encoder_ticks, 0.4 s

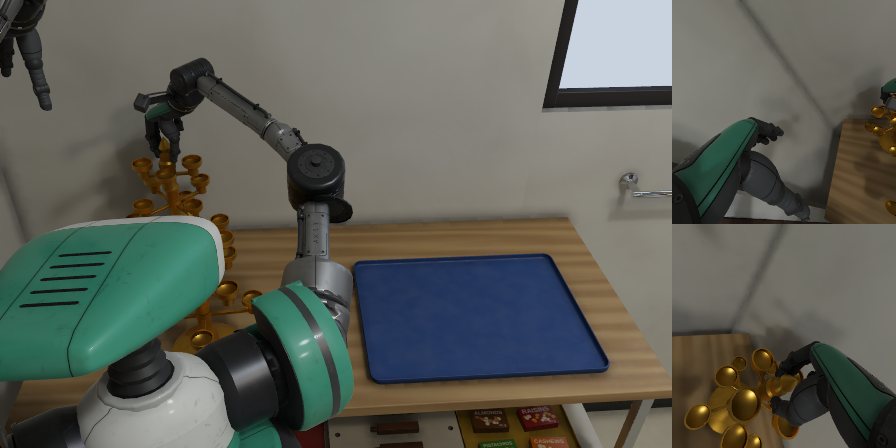R joints 128 37 -103 57 103 -67 5, 698 -257 297, 0 0 -100, 97 25 0, 27, tips 15 26 124, 24 66 126, 6 69 125, -10 40 65, -21 39 59. L joints 156 -3 -81 41 83 -113 54, 478 -4 586, 11 3 -99, -95 -28 -12, 96, tips 15 12 123, 21 -106 124, 4 -106 125, -13 -107 122, -28 -104 102. Torso joints 187. Base. Camera -484 89 967, 68 -44 -58, -54 -84 1
3499,2472,878,2694,3218,1281,2103,27,15,26,124,24,66,126,6,69,125,-10,40,65,-21,39,59,3825,2016,1127,2514,2995,766,2666,96,15,12,123,21,-106,124,4,-106,125,-13,-107,122,-28,-104,102,187,0,0,2048

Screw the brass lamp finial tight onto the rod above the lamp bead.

3498,2471,878,2693,3218,1280,2103,4,19,61,110,21,52,120,6,52,119,-10,41,61,-20,40,55,3825,2016,1127,2514,2995,766,2665,96,15,12,123,21,-106,124,4,-106,125,-13,-107,122,-28,-104,102,187,0,0,2048
